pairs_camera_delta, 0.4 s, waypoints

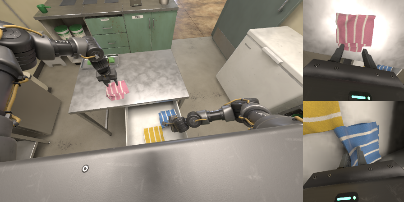R 142 170 834, -17 15 98, -21 -97 11, 20. L -271 -116 732, -1 42 91, 99 -14 8, 55. Base. Head -7 60. Camera 1535, 0 -50 -87

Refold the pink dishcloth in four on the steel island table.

R: position x=+4 y=+0 z=-17 | L: position x=+0 y=+0 z=+0 | base forward=+0 left=+0 turn_left=+0.0
